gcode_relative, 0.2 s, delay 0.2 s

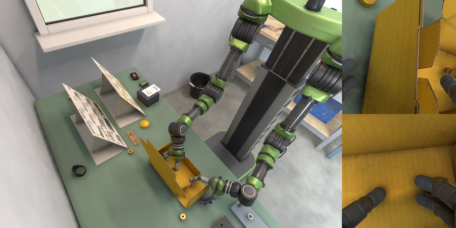R 694 -13 821, 41 -5 -91, 1 -100 6, 35, tips 0 -24 144, 12 27 146, -12 28 144. L 654 191 856, 55 -44 -72, 4 -84 54, 102, tips 0 60 146, 12 -59 146, -12 -59 146. Base. Camera 1017 339 1829, -42 -49 -76, -81 58 8

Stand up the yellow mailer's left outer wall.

T1 G91 G1 X0.0 Y0.0 Z0.0 A0.0 B0.0 C0.0 S38.5
T2 G91 G1 X0.1 Y-6.4 Z19.4 A-3.4 B-0.1 C0.0 S107.3
